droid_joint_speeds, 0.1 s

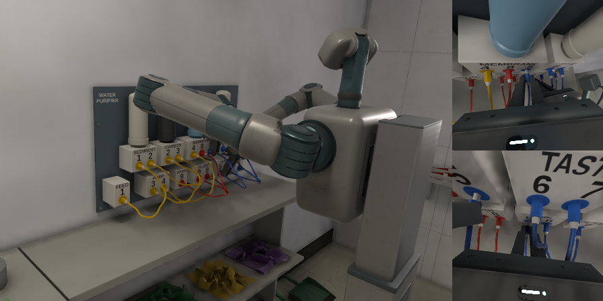R joints 104 38 -119 121 -123 62 -84, 631 -168 108, 49 6 -87, -1 -100 -7, 12. L joints 104 18 -101 110 -111 57 -73, 629 -92 220, 44 -40 -80, -1 -90 44, 14. Torso joints 727. Camera -341 969 590, 63 -74 -25, -75 -66 6

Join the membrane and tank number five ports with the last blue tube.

[0.02, -0.01, -0.01, -0.04, 0.04, -0.02, -0.04, 1.00, 0.00, 0.00, -0.01, -0.04, 0.01, -0.02, -0.05, 1.00, 0.000]
